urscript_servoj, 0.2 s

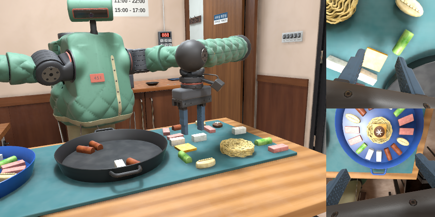R joints 154 87 -128 117 -75 111 -148, 535 -569 291, 0 0 -100, 0 -100 0, 110. L joints 96 26 -94 95 95 -88 70, 789 -16 91, 0 0 -100, 0 -100 0, 52. Torso joints 570. Base. Camera 1332 -498 313, -80 56 -22, 58 81 -5
servoj([2.6898, 1.5170, -2.2331, 2.0503, -1.3097, 1.9440, -2.5785]) # right
rq_move(0) # right
servoj([1.6689, 0.4460, -1.6342, 1.6640, 1.6527, -1.5385, 1.2186]) # left
rq_move(135) # left
set_torso([0.570])
set_base([0.000, 0.000, 0.0000])

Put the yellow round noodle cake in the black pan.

servoj([1.6692, 0.4449, -1.6339, 1.6619, 1.6538, -1.5403, 1.2176]) # left
rq_move(142) # left
set_base([0.000, 0.000, -0.0001])
